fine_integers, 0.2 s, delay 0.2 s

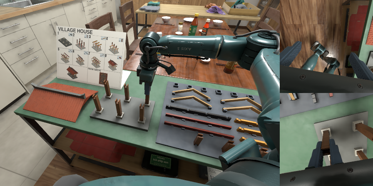R 480 -257 110, 1 0 -100, -75 66 0, 15. L 410 312 278, 1 1 -100, 58 -82 0, 110. Base. Head -26 43. Camera 104 -36 499, 66 -32 -68, -44 -90 0
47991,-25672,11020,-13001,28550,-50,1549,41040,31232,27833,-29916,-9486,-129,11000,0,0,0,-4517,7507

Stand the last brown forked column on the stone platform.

47991,-25655,10082,-12995,28546,-49,26,41021,31243,27840,-29915,-9485,-129,11000,4,4,1,-4510,7508
